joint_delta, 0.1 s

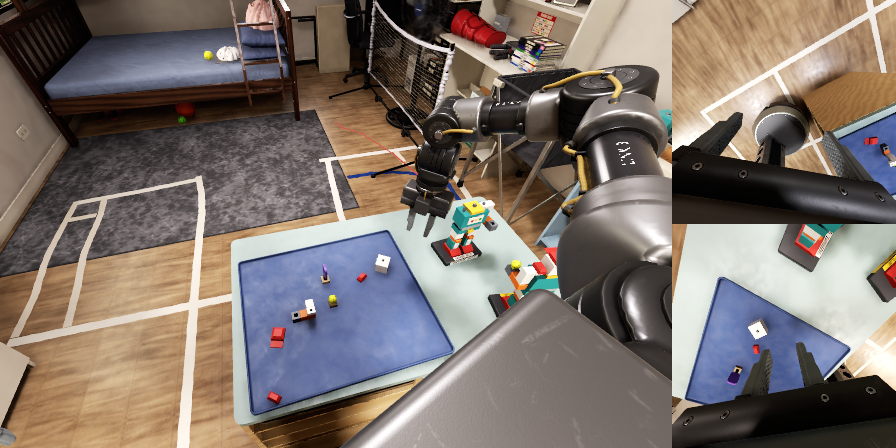R joints 97 65 -120 89 -67 8 -1, 454 -526 200, -5 8 -100, -91 -42 1, 34. L joints 116 48 -126 132 -67 3 -162, 399 320 299, 0 -1 -100, 48 -88 1, 110. Torso joints 803. Base. Camera 117 -45 781, 58 -39 -72, -56 -83 0

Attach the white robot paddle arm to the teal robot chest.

R480437493545533495509500 L506502501502498505500500 T496
